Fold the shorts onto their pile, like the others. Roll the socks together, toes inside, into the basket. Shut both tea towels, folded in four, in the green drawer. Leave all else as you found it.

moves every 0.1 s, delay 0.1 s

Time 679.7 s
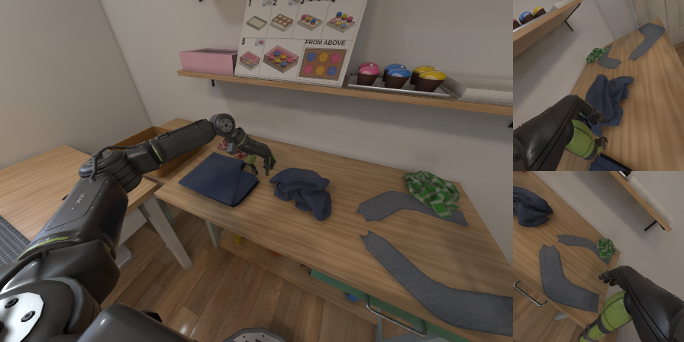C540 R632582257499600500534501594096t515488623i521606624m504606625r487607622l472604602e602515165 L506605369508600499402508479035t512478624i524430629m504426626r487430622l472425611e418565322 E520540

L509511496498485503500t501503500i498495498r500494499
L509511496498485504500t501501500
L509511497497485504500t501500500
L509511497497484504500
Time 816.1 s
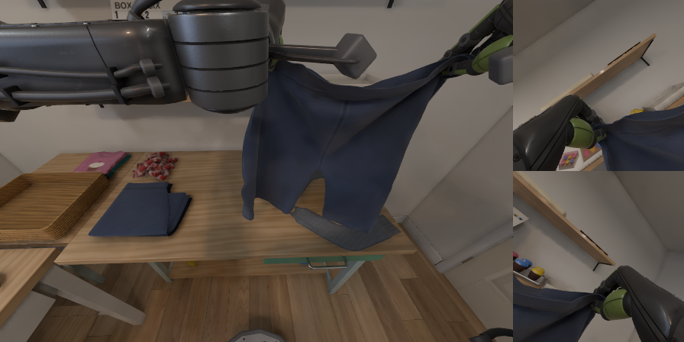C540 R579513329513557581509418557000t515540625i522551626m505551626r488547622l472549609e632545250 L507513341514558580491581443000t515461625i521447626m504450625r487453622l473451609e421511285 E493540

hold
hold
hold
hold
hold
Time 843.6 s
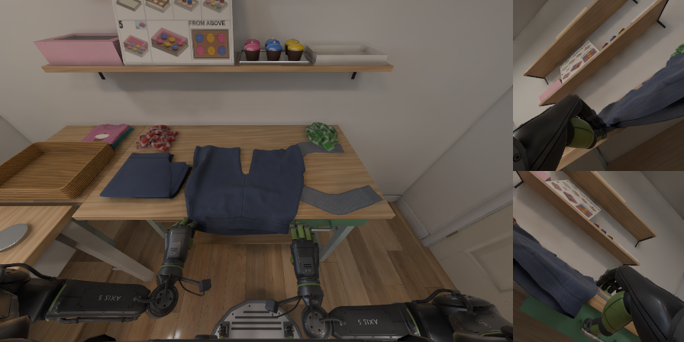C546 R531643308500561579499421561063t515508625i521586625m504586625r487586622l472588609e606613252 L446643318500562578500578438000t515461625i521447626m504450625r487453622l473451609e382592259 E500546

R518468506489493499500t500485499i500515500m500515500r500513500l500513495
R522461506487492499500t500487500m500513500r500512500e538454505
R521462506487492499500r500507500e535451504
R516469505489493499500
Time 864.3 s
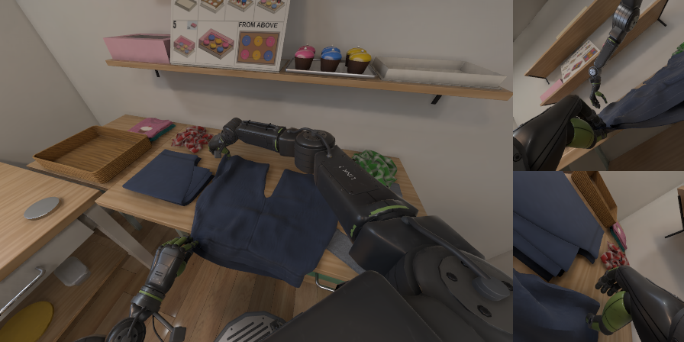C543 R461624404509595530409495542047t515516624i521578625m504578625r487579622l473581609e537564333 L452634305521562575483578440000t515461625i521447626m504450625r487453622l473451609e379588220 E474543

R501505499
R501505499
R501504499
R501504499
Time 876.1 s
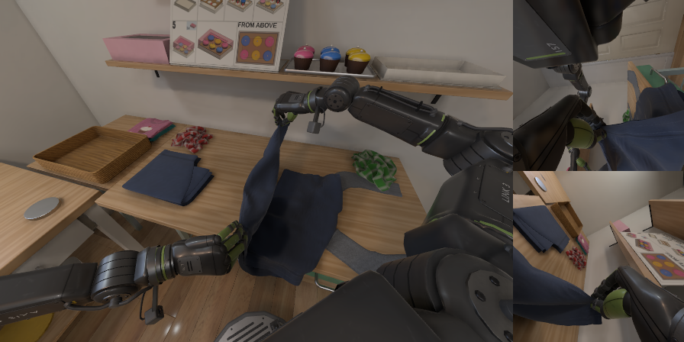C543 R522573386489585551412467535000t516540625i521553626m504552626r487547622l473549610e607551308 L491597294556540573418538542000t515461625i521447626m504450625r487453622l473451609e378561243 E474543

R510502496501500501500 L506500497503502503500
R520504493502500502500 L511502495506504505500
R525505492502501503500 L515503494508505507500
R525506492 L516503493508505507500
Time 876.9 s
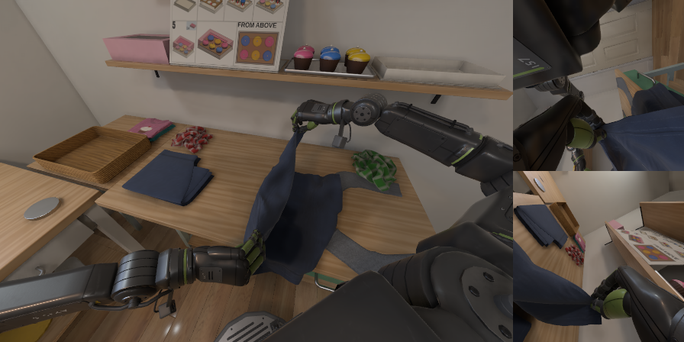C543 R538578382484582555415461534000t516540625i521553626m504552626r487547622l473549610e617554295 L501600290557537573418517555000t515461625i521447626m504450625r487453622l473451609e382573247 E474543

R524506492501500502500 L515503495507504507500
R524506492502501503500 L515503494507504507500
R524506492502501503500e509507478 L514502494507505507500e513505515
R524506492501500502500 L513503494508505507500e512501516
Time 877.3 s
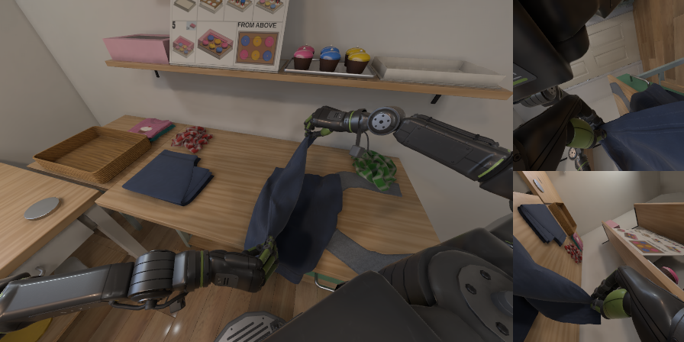C543 R549581379481580557417457534000t516540625i521553626m504552626r487547622l473549610e621555285 L508602289559536573422502562000t515461625i521447626m504450625r487453622l473451609e387580252 E474543

R521509493501500502500 L512506495508505507500
R519514493501500502500 L511508495507505507500
R517515494502500503500 L510508495507505507500
R517515494 L510508495507504507500
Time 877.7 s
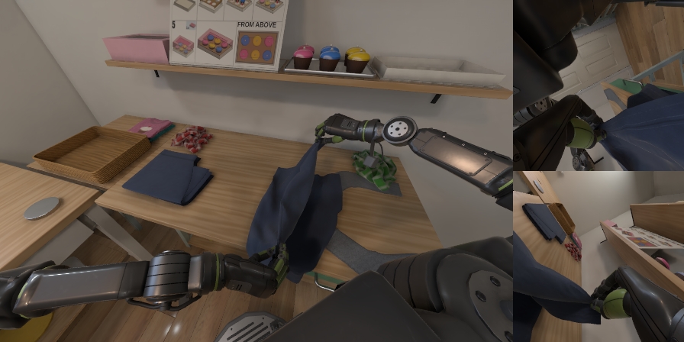C543 R558586376479579558418453533000t516540625i521553626m504552626r487547622l473549610e624558277 L513604287560534572427487567000t515461625i521447626m504450625r487453622l473451609e392580258 E474543

R517515494502501502500 L511509495507504507500
R517515493502501502500 L511509495507505506500
R517515494501500502500 L510508495507505506500e514498513
R517515494501500502500 L509508495507505507500e514497513
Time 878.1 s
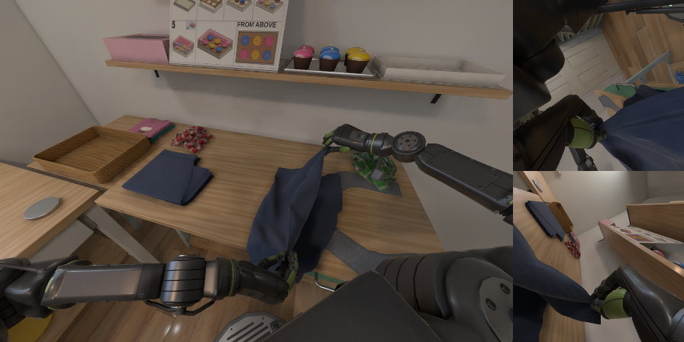C543 R565593374476576560420449533000t516540625i521553626m504552626r487547622l473549610e625563271 L518608286562532572434473570000t515461625i521447626m504450625r487453622l473451609e398582263 E474543

R517515494502500502500 L510509496507505507500e516499513
R518515494502501502500 L510509496507504507500e516499513
R517515494501501502500 L510509495507504507500e517500512
R517516494501500502500 L510508495507505507500
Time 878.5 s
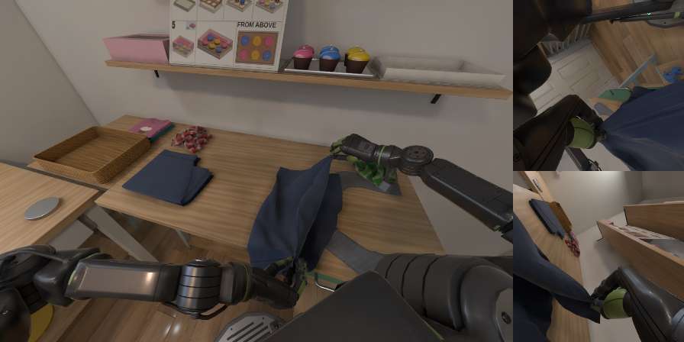C543 R573600372474574562422446533000t516540625i521553626m504552626r487547622l473549610e625570265 L523613284564531571442459570000t515461625i521447626m504450625r487453622l473451609e404581268 E474543

R514517495502500502500 L508509496506504506500
R510518496502500502500 L505511497506504505500
R508518496501500502500 L503511497506504505500
R508519496501500502500e493523495 L503510497505503505500
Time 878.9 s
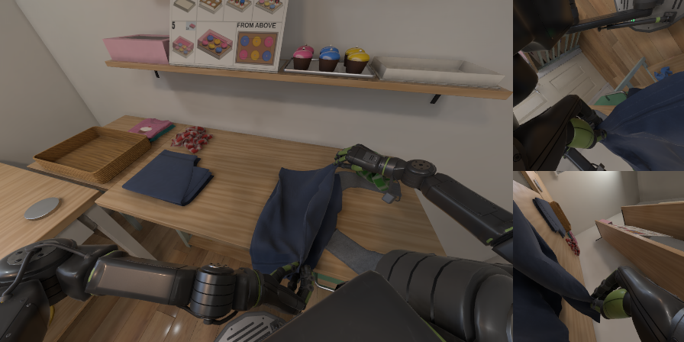C543 R578608371472572564424443531000t516540625i521553626m504552626r487547622l473549610e623578262 L526617283565530569451447569000t515461625i521447626m504450625r487453622l473451609e409582272 E474543

R509519496501501502500e490528494 L504510497505503505500
R509519497502501502500e488529495 L505511497505504506500e512505504
R508519497502500502500e487528497 L504511497505504505500
R507518496501500502500e487526498 L503510497505503505500
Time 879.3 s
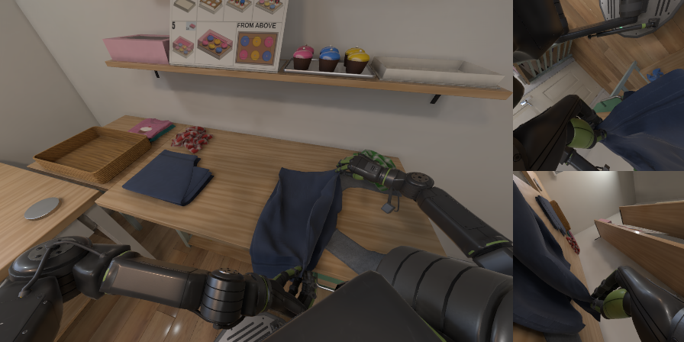C543 R582617370470569566426439530000t516540625i521553626m504552626r487547622l473549610e619588259 L528622282567530568459438567000t515461625i521447626m504450625r487453622l473451609e414583273 E474543

R504511497 L502505498e507506501
Le503504500
L499500499500500500500
hold
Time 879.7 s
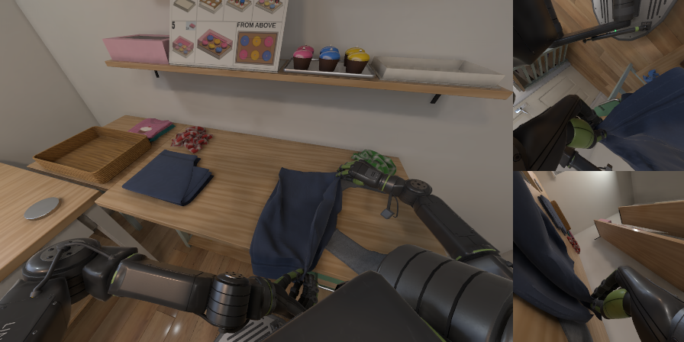C543 R584621369469568566427438530000t516540625i521553626m504552626r487547622l473549610e616595258 L529624282567530568463434566000t515461625i521447626m504450625r487453622l473451609e416586274 E474543

hold
hold
R499498500
L499499500
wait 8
R501502499501500503500 L500502499503501501500
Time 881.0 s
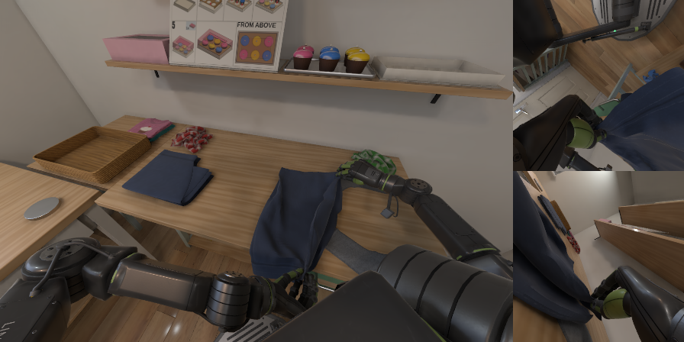C543 R584621369469568566427438530000t516540625i521553626m504552626r487547622l473549610e616595259 L529625282567530568463434566000t515461625i521447626m504450625r487453622l473451609e416585274 E474543

R502506499502500505500 L501505499506503503500e505508499
R503508499503501506500 L501506499508503504500e507510498
R503507499503501506500 L501505500508503504500e507510498
R503507498502501506500i498479490 L501506499507503504500e507509498
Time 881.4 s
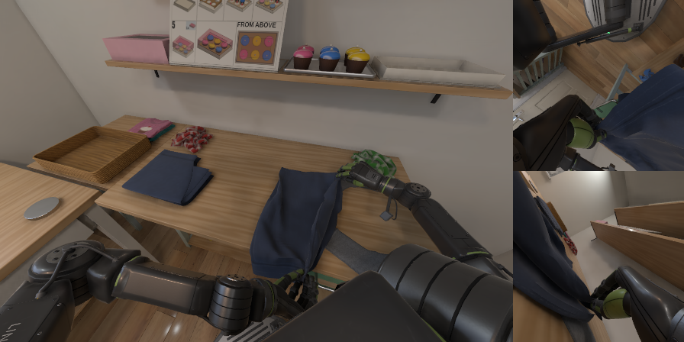C543 R585623369466565568431433529000t516540625i521553626m504552626r487547622l473549610e613599258 L529626282568528568467428562000t515461625i521447626m504450625r487453622l473451609e417588273 E474543

R503507498502501506500 L501506499507503504500e507510497
R503507499502501506500 L502506500507503504500e507510497
R503507499502501505500 L501506500507502504500e507509498
R503508499502501505500 L501506500507502504500e507509498
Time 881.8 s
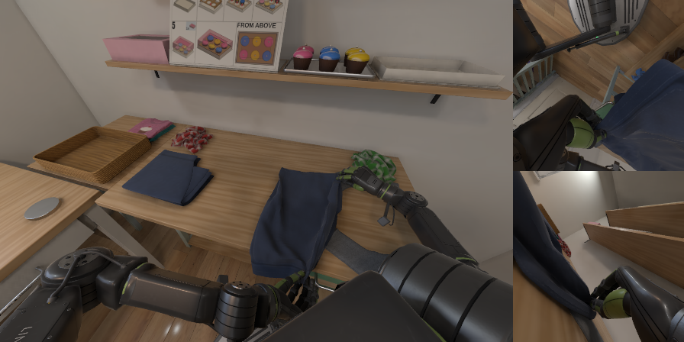C543 R586626369461559571438426527000t517541625i522553626m504552626r487547622l473549610e609605259 L530629282569525568475420555000t515461625i521447626m504450625r487453622l473451609e419592272 E474543

R502507499502501505500 L501505499507503504500e506509497
R501504499501500504500 L501503499e504506498
Le503502500
hold
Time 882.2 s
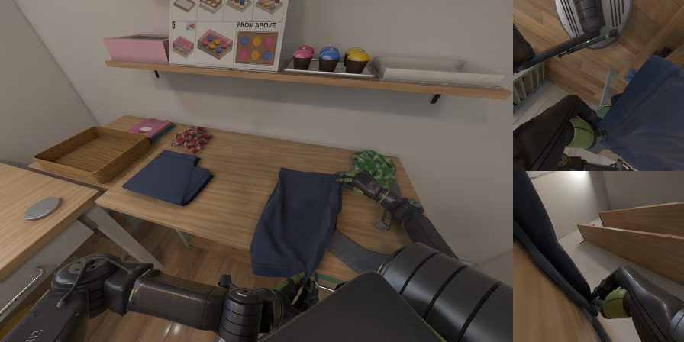C543 R587629369457554572444421526000t517541625i522553626m504552626r487547622l473549610e606608260 L531632282571522567480415549000t515461625i521447626m504450625r487453622l473451609e421596270 E474543

hold
L499499499501500500500
hold
hold
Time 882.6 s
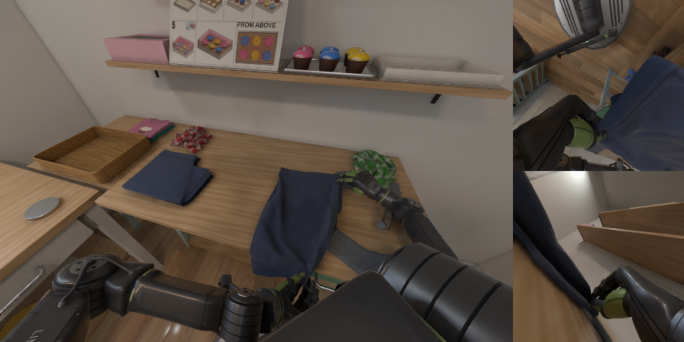C543 R588629369457554572444421526000t517541625i522553626m504552626r487547622l473549610e606608260 L531631282570522568480414548000t515461625i521447626m504450625r487453622l473451609e421596270 E474543

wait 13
R499498500t502530485i497483492m500492495r500503500l499503500 Lt503469485i498519492m500506496r500497500l499497500
R500497500t500510494i498497497m500504498r500511501l498509501 Lt501489494i500503497m500494499r499490500l498490501
R500496499t499489499i500512500m500514499r500520500l499517501 Lt500510499i499487499m500486500r499481500l499480501
Rt500481500i502514499m501517500r500519500l500518500 Lt499518500i499484500m500483501r500480500l501484500
R500497499t499478501i501515499m500515500r500512499 Lt500521501i499482499m500484501r501487500l501490499
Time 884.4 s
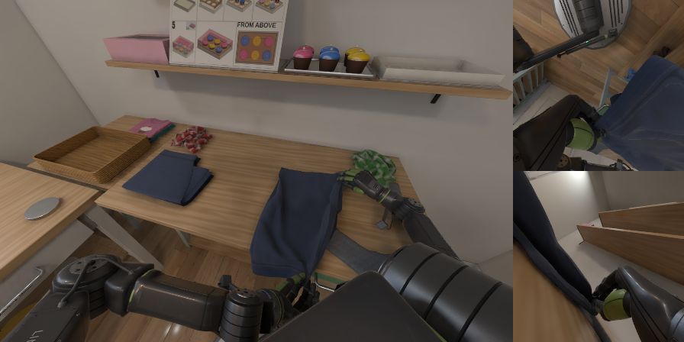C543 R588628369457554572444421526001t516542623i520558626m504557624r487558622l471558611e606608260 L531632282570522568480414548001t515460623i522444626m504443624r487443622l471440610e421596270 E474543

R500497499t500488501i501507500m500506501l501506499 Lt500511500i499491499m500491500r501493500l501493499
R499496499t500497500r500502500l501504499 Lt500502500i499498500m500497500
R500497499i500499500
R505496496 L498499498
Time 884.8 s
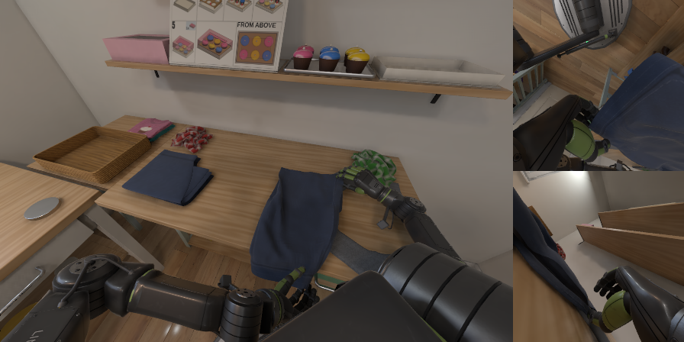C543 R588628369457554572444421526033t515523624i521571626m504571626r487570622l472571609e606608259 L531631282570522568480414548035t515478624i521428625m504429625r488429622l472428609e421596270 E474543

R510496493 L497498496e499506495
R512495491 L497498495e499510492
R511495491 L497498495e499510493
R511495491 L497498496e499506495
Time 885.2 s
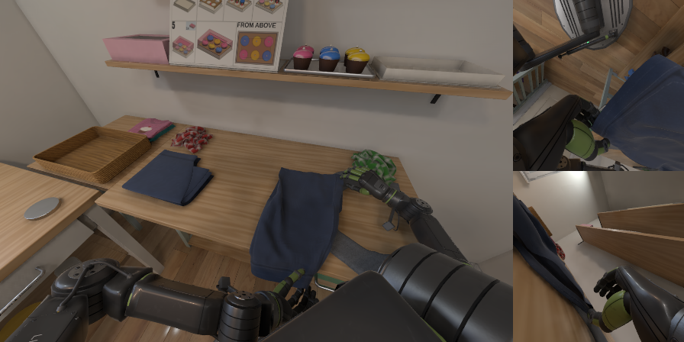C543 R592626366457554572444421526032t515523624i521570625m504570626r487570622l473572609e608606257 L530631280571522567481414548033t515477624i521429626m504429625r488428622l473427609e420599268 E474543

R511495492 L497498496e499502498
R509491494 L498498497
R505487495
R503484495
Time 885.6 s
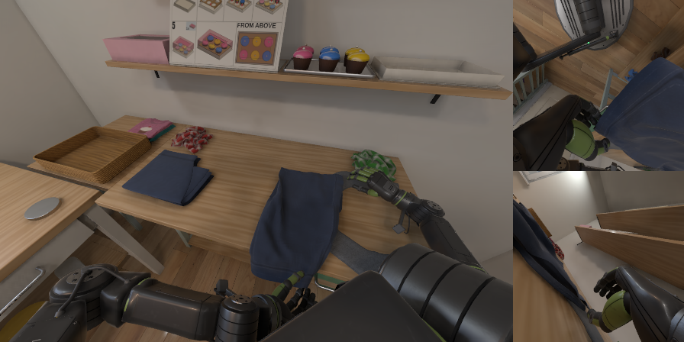C543 R597624363457554572444421526032t515523624i521570625m504570626r487570622l473572609e609605256 L530631279570522568481414548033t515477624i521429626m504429625r488428622l473427609e420600267 E474543

R503485495 L499499499
R503485495
R503485496
R504484496
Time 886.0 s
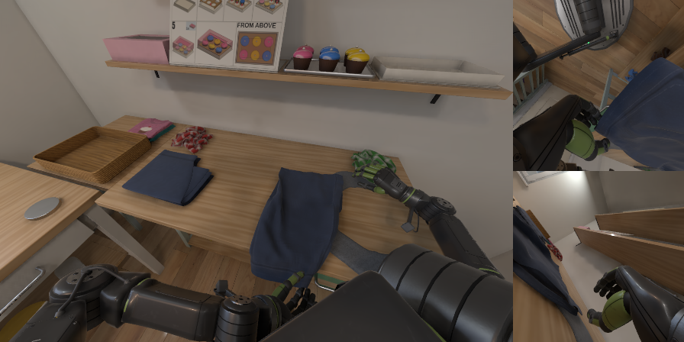C543 R598618361457554572444421526032t515523624i521570625m504570626r487570622l473572609e611603253 L530631279570522568481414548033t515477624i521429626m504429625r488428622l473427609e420600267 E474543

R504484496 L499499499
R503485496
R503485495 L498499499
R503485495e505492496
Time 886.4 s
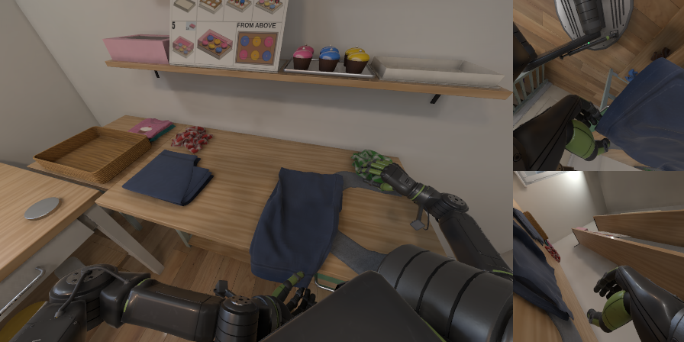C543 R600612360457554572444421526032t515523624i521570625m504570626r487570622l473572609e612600252 L530631279570522568481414548033t515477624i521429626m504429625r488428622l473427609e420600267 E474543

R503485496e505492497
R502491498e503496499
R500496499e501499500
hold
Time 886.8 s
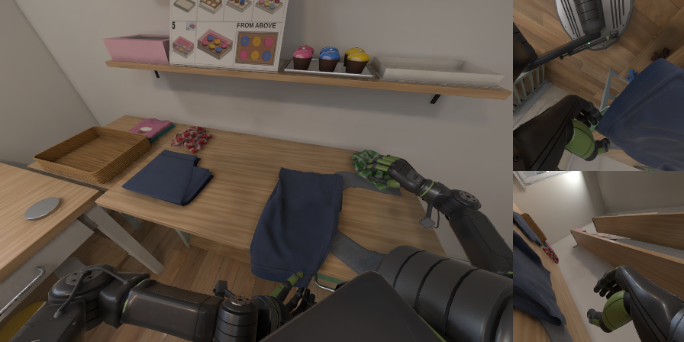C543 R602607358457554572444421526032t515523624i521570625m504570626r487570622l473572609e614597250 L529631279570522568481414548033t515477624i521429626m504429625r488428622l473427609e419600267 E474543

hold
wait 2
R499500500
hold
hold
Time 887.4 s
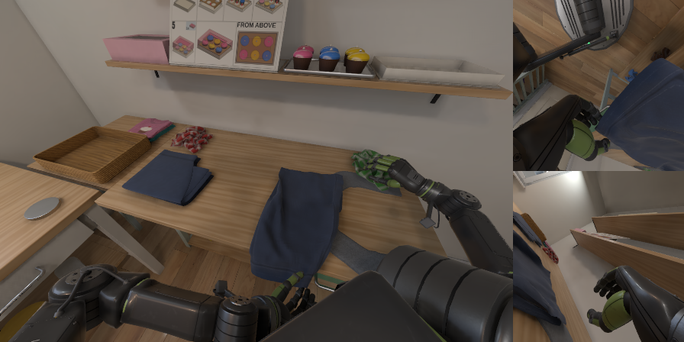C543 R602607358457554572444421526032t515523624i521570625m504570626r487570622l473572609e614597250 L529630279570522568481414548033t515477624i521429626m504429625r488428622l473427609e419600267 E474543

hold
B497503500
B488510500
R498498498 B477520500
B467529500
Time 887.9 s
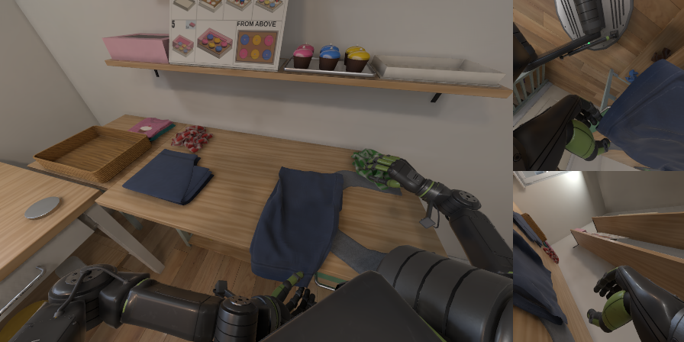C543 R601607358457555572444421526032t515523624i521570625m504570626r487570622l473572609e614597248 L529631278570522567481415548033t515477624i521429626m504429625r488428622l473427609e419600265 E474543

B461535500
B459536500
B463532500
R501501504500500500500 B472525500
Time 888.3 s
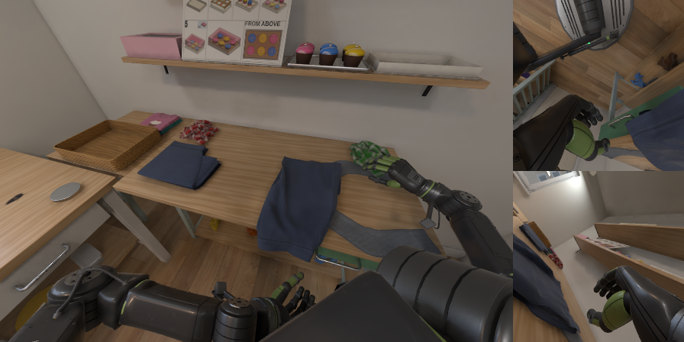C543 R601606358457554572444421526032t515523624i521570625m504570626r487570622l473572609e614597250 L529630278571521568480414548033t515477624i521429626m504429625r488428622l473427609e419600267 E474543

B484515500
hold
hold
hold
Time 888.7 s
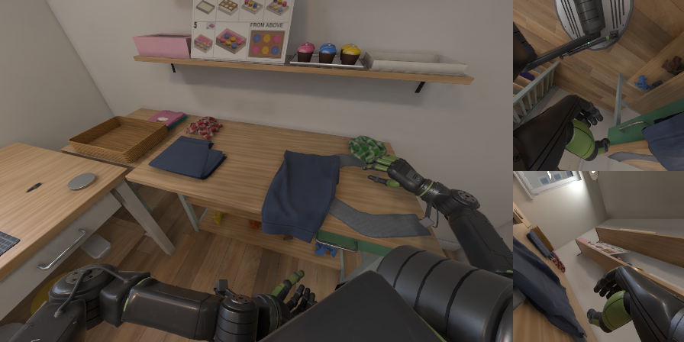C543 R602606360457554573444421525032t515523624i521570625m504570626r487570622l473572609e615598253 L530630280570521568480414548033t515477624i521429626m504429625r488428622l473427609e420600269 E474543

hold
hold
R497497496
hold
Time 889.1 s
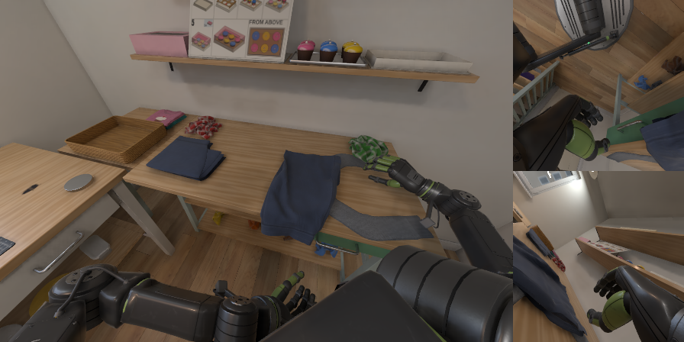C543 R602607358457554572444421526032t515523624i521570625m504570626r487570622l473572609e614597250 L529630279570522568481414548033t515477624i521429626m504429625r488428622l473427609e419600267 E474543

hold
hold
hold
hold
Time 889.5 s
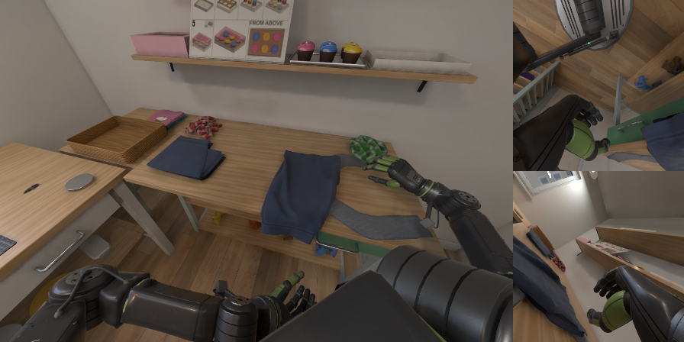C543 R602607358457554572444421526032t515523624i521570625m504570626r487570622l473572609e614597250 L529631279570522568481414548033t515477624i521429626m504429625r488428622l473427609e419600267 E474543

B499500495
B497501485
B495503472
B493504460
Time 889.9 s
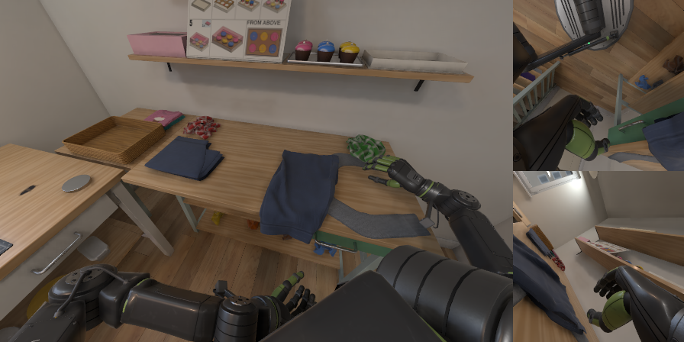C543 R602607358457554572444421526032t515523624i521570625m504570626r487570622l473572609e614597249 L529631279570522568480414548033t515477624i521429626m504429625r488428622l473427609e420600266 E474543

B492505450
B490505442
B489506434
B488507429
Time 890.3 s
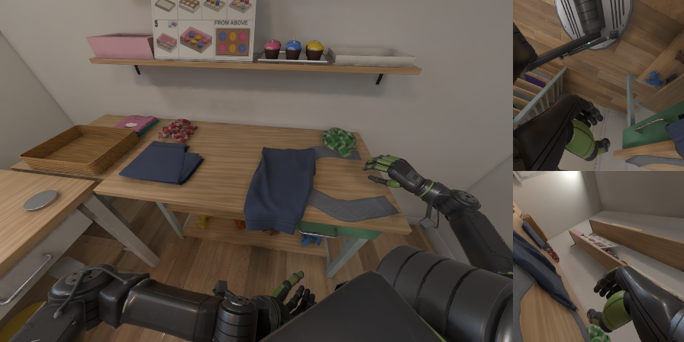C543 R602607358457554572444421526032t515523624i521570625m504570626r487570622l473572609e614597250 L529630279570522568480414548033t515477624i521429626m504429625r488428622l473427609e419600267 E474543

B488508425
B487507422
B487507422
B487507424
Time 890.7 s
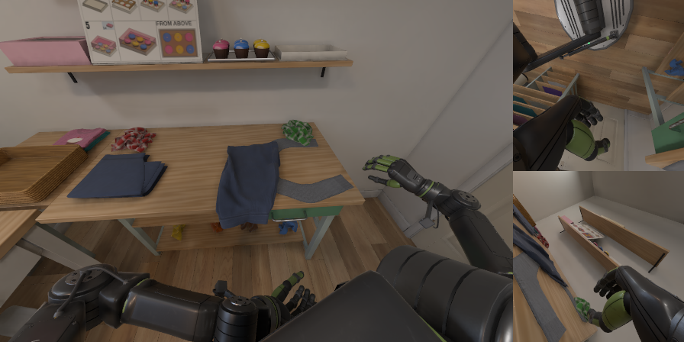C543 R601607358457554572444421526032t515523624i521570625m504570626r487570622l473572609e614597250 L529630279570522568480414548033t515477624i521429626m504429625r488428622l473427609e419600267 E474543

B488507427
B489507433
B490506441
B491505449
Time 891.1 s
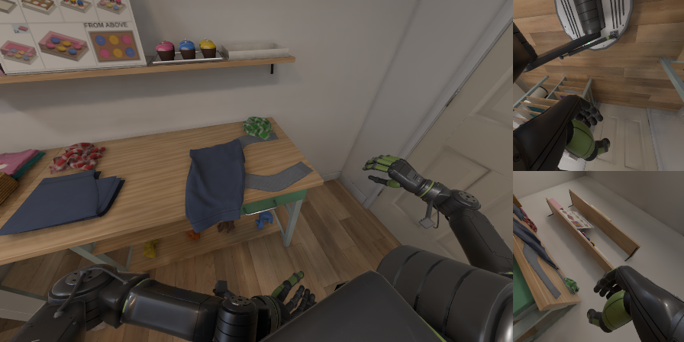C543 R601607358457554572444421526032t515523624i521570625m504570626r487570622l473572609e614597250 L529630279570522568481414548033t515477624i521429626m504429625r488428622l473427609e419600267 E474543

B493504459
B495503470
B497501482
B499500492
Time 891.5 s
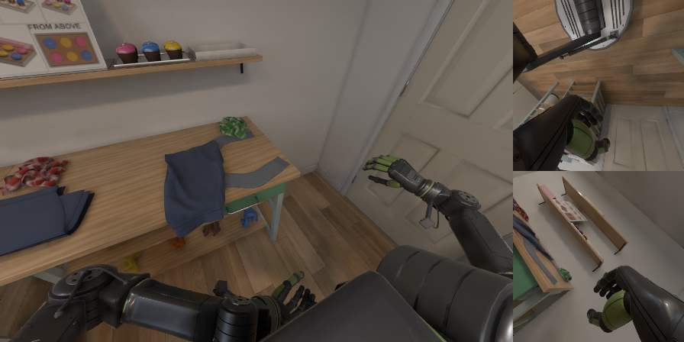C543 R602607359457554572444421526032t515523624i521570625m504570626r487570622l473572609e614598250 L529630279570522568481414548033t515477624i521429626m504429625r488428622l473427609e419600267 E474543

hold
hold
hold
hold
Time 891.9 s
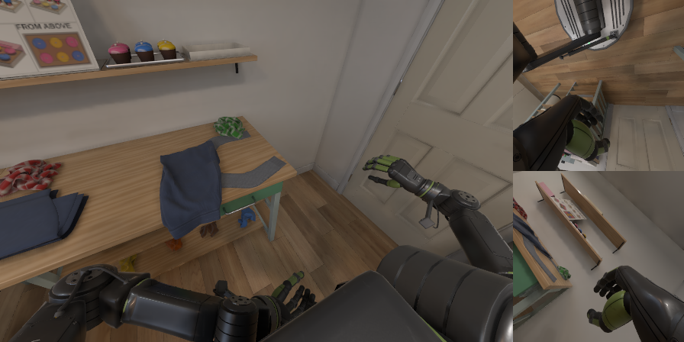C543 R602607358457554572444421526032t515523624i521570625m504570626r487570622l473572609e614597250 L529631279570522568481414548033t515477624i521429626m504429625r488428622l473427609e419600267 E474543

hold
hold
hold
E503500
E521498
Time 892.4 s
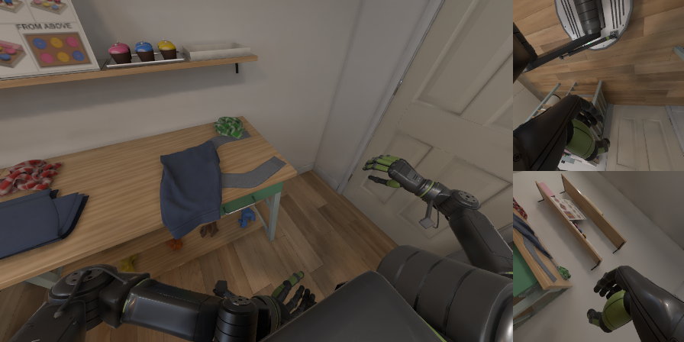C543 R602607358457554572444421526032t515523624i521570625m504570626r487570622l473572609e614597250 L529631279570522568481414548033t515477624i521429626m504429625r488428622l473427609e419600267 E474543

E550496
E578495
E590494
E580495
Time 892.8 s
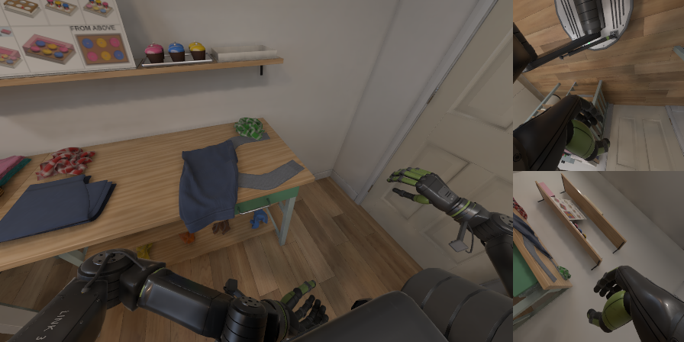C542 R622607340470554578449421535032t515523624i521570625m504570626r487570622l473572609e616598231 L537631273581522555489414550033t515477624i521429626m504429625r488428622l473427609e427600280 E484542

E552497
hold
hold
hold
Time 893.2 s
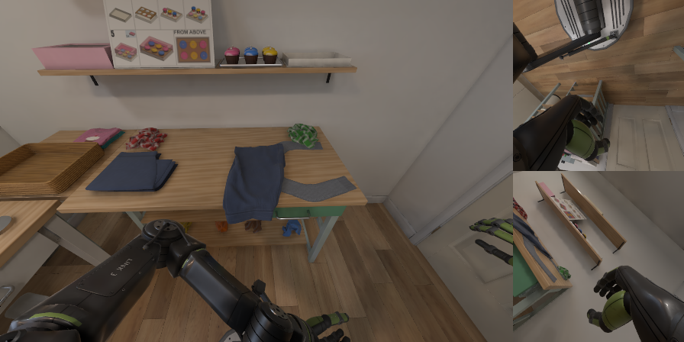C541 R648607303492554584460421547032t515523624i521570625m504570626r487570622l473572609e613598199 L548631261593522531503414552033t515477624i521429626m504429625r488428622l473427609e444600298 E499541

hold
hold
hold
L488497510495498496500e473508493
L477495520490496491500e448508489
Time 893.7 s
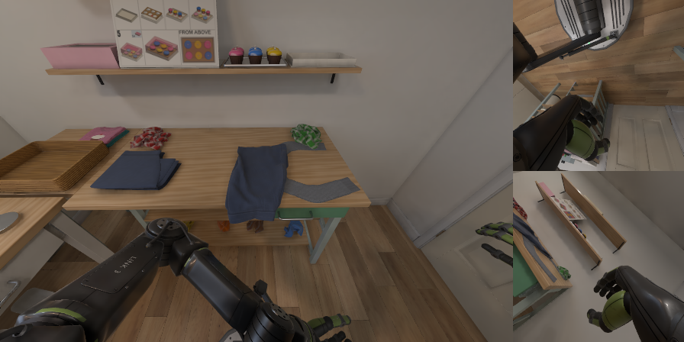C541 R649608301493554584461421548032t515523624i521570625m504570626r487570622l473572609e612598198 L548631261593521530503415552033t515477624i521429626m504429625r488428622l473427609e445601298 E500541

L471494524488496489500e442499490
L471494523488496489500e448490492
L473494523488496490500
L474494523488496490500
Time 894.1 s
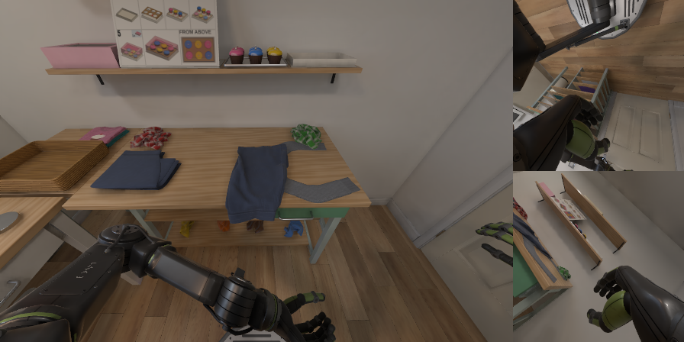C541 R649607301493554584461421548032t515523624i521570625m504570626r487570622l473572609e613598198 L537628271593513533487427567033t515477624i521429626m504429625r488428622l473427609e422600294 E500541

L474494524488496490500
L473494523488495489500
L473494523487495489500
L473494523487496489500
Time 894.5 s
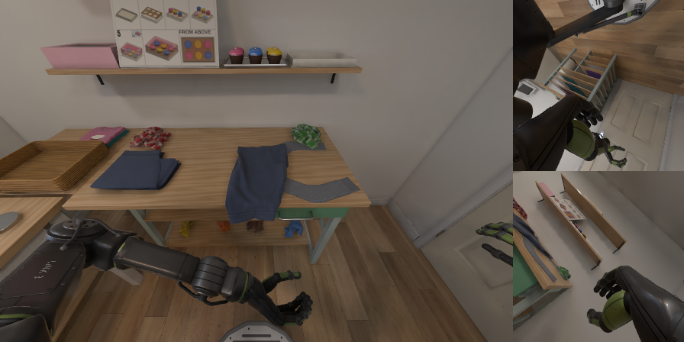C541 R649607301493554584461421548032t515523624i521570625m504570626r487570622l473572609e613598198 L525626281592505538472443577033t515477624i521429626m504429625r488428622l473427609e405590291 E500541

L474493524488496489500e490455511
L474493524488495490500e491465505
L473493522488496490500e492473501
L473493523488496489500
